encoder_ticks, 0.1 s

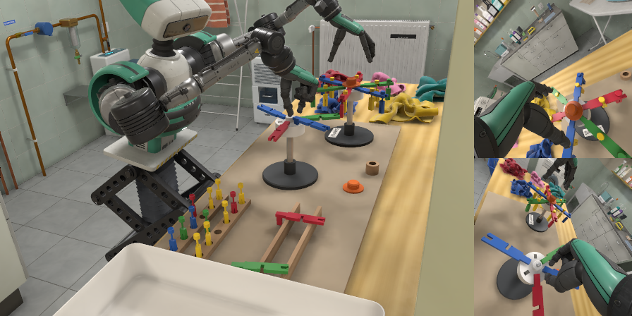R joints 113 47 -79 102 105 -72 0, 500 -70 220, -5 0 -100, 53 85 -2, 8, tips 15 30 124, 17 61 126, 6 45 63, -10 43 56, -22 41 51. L joints 117 59 -76 100 75 -92 48, 562 274 267, 0 -1 -100, -98 -18 0, 96, tips 15 12 123, 21 -106 124, 4 -106 125, -13 -107 122, -28 -104 102. Torso joints 193. Base. Camera 851 -1135 640, -40 80 -44, 91 42 -7
3338,2583,1150,3209,3247,1229,2052,8,15,30,124,17,61,126,6,45,63,-10,43,56,-22,41,51,3384,2723,1180,3184,2900,1004,2593,96,15,12,123,21,-106,124,4,-106,125,-13,-107,122,-28,-104,102,193,0,0,2048

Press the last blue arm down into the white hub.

3353,2575,1147,3195,3254,1184,2051,11,15,29,124,15,65,126,6,43,70,-10,40,60,-21,39,56,3384,2722,1180,3184,2900,1004,2594,96,15,12,123,21,-106,124,4,-106,125,-13,-107,122,-28,-104,102,193,0,0,2048
